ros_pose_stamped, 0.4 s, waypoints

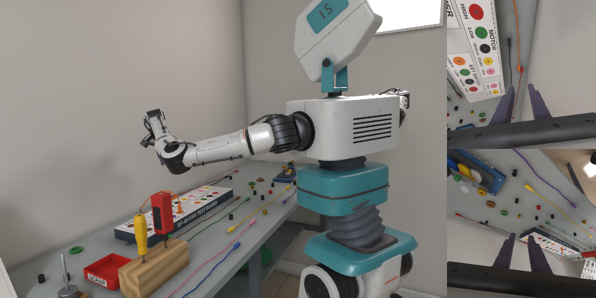R 538 -206 1074, 36 61 -71, -86 51 0, 30. L 657 379 1051, 51 -29 -81, 73 64 24, 33. Base. Camera -620 779 1324, 87 -47 -17, -48 -88 -6
right_pose: {position: {x: 0.5381, y: -0.2061, z: 1.0736}, orientation: {x: -0.457, y: 0.803, z: 0.190, w: 0.333}}
right_gripper: {position: 0.0302}
left_pose: {position: {x: 0.6572, y: 0.3785, z: 1.0510}, orientation: {x: 0.427, y: 0.851, z: -0.014, w: 0.306}}
left_gripper: {position: 0.0329}
base: {forward: 0.0000, left: 0.0000, turn_left: 0.000}

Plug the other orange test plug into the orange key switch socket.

right_pose: {position: {x: 0.5380, y: -0.2061, z: 1.0734}, orientation: {x: -0.457, y: 0.803, z: 0.190, w: 0.332}}
left_pose: {position: {x: 0.7151, y: 0.3655, z: 0.9009}, orientation: {x: 0.235, y: 0.893, z: -0.097, w: 0.371}}
